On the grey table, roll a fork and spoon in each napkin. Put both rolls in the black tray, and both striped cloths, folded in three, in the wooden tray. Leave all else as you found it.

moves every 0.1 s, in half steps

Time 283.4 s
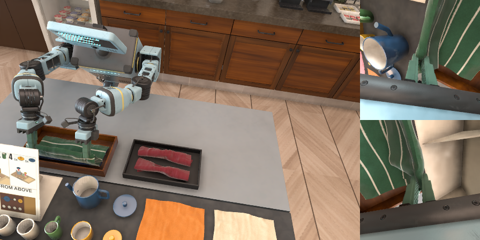C547 R361726407495589455490454412009e331697499 L418725400495589454510546588009e466697484

R498512508 L500512507
R500512510 L499512513
R502510513 L502512513
R503508515 L503508515
R502506518 L502506518
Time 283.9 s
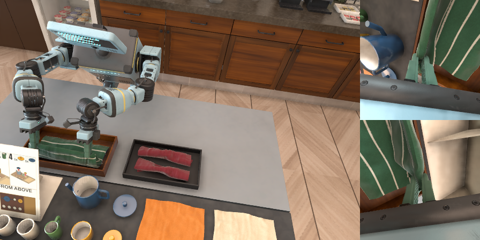C547 R361729410495589455490454412009e326699500 L418728403495589455510545589009e471699484

R501504519 L502504518
R502504521 L504504519
R502504521 L502504521
R502504521 L503504522
R502504521 L503502522e521492503
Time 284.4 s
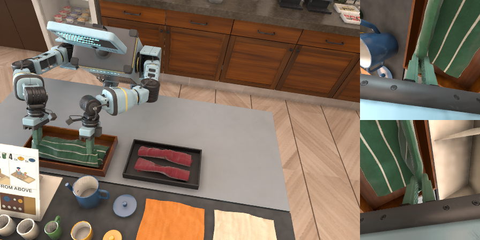C547 R361730416495589455490454412009e320699502 L419729409495589455510545589009e477699484

R503504522 L502502521
R502504521 L502502521
R501504519 L502504521
R502506518 L502506518
R502508518 L501508516
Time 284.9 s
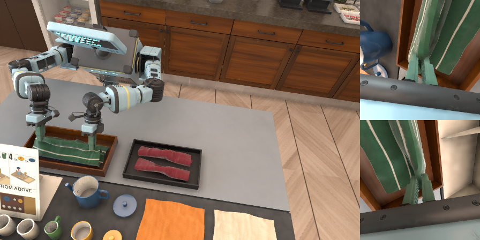C547 R362731421495589455490454412009e315700503 L419730414495589455510545589009e482699484

R502510518 L501508516
R501510516 L501510516
R500512514 L503510515
R501514516 L503512515
R503514515 L501514516
